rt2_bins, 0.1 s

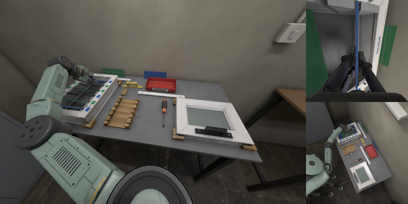R 908 377 86, 63 -15 -76, 74 -17 65, 4. Base. Head -4 44. Camera 238 -5 488, 72 -5 -70, -7 -100 0

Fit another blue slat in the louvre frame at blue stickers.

0 129 127 127 128 128 128 255 128 128 128 128 128
